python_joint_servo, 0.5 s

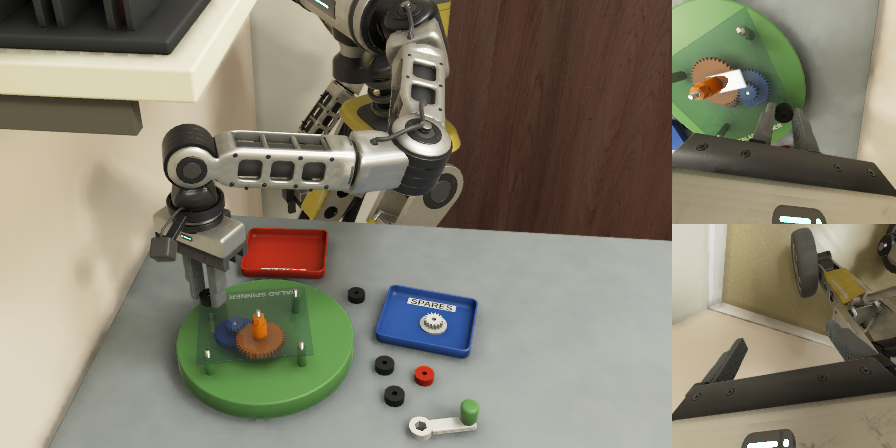R joints -42 9 -1 83 9 -41 0, 42 -272 459, 0 0 -100, 0 100 0, 110. L joints 67 60 -57 78 -104 100 -135, 487 425 915, 0 0 -100, 53 -85 0, 24. Torso joints 377. Base. Camera 660 1136 1532, -37 -73 -58, -89 45 0
right.servo_j([-0.731, 0.161, -0.024, 1.445, 0.162, -0.713, 0.004])
right.gripper.move(0.110)
left.servo_j([1.172, 1.042, -0.990, 1.354, -1.819, 1.750, -2.350])
left.gripper.move(0.024)
torso.move(0.377)
base.move(0.000, 0.000, 0.000)

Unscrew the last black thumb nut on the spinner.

right.servo_j([-0.731, 0.162, -0.024, 1.446, 0.162, -0.713, 0.004])
left.servo_j([1.139, 1.031, -0.934, 1.353, -1.845, 1.774, -1.328])
left.gripper.move(0.000)
